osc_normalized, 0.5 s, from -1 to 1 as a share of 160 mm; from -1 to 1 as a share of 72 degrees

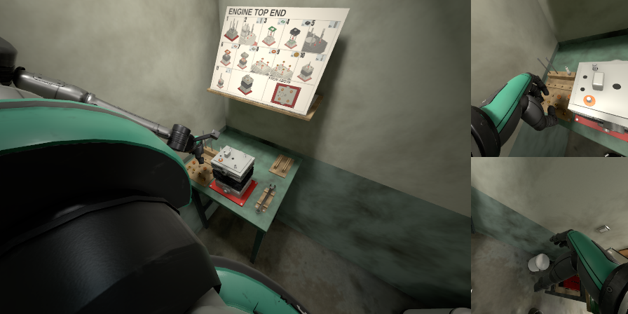R 378 -440 493, 0 0 -100, 100 0 0, 96, tips 15 -12 123, 21 106 124, 4 106 125, -13 107 122, -28 104 102. L 304 472 175, 10 -6 -99, -62 -78 -2, 14, tips 17 -26 106, 17 -68 108, 6 -43 74, -10 -40 66, -21 -39 60. Base. Head 43 45. Camera 63 55 641, 51 48 -71, 68 -73 -1

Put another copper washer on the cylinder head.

[0.000, 0.000, 0.000, 0.000, 0.000, 0.000, -1.00, 0.000, 0.000, 0.000, 0.000, 0.000, 0.000, 0.000, 0.000, 0.000, 0.000, 0.000, 0.000, 0.000, 0.000, 0.000, -0.014, 0.152, -0.162, 0.031, 0.003, -0.233, 0.70, 0.000, 0.000, 0.000, 0.000, 0.000, 0.000, 0.000, 0.000, 0.000, 0.000, 0.000, 0.000, 0.000, 0.000, 0.000, 0.000, 0.000, 0.000, 0.000, 0.000]
